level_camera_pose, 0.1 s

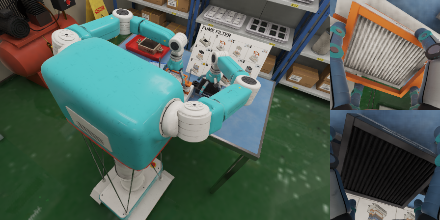R 315 790 790, 0 100 1, -67 -1 74, 126, tips 0 -85 116, 84 0 116, 0 84 116, -84 0 116. L 92 707 774, 0 100 -1, 70 1 71, 110, tips 0 62 125, 73 0 123, 0 -61 124, -72 0 123. Base. Camera 836, 5 79 61, 100 -6 0
R579697448500600501433499574126t500500500i500500500m500500500r500500500 L523677444500600499570501571110t500500500i500500500m500500500r500500500 B500500500

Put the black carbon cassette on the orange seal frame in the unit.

R579699447500600501430499571126t500512507i488500507m500488507r512500507 L523679444500600499570500571095t500489501i474503505m501528501r526503505
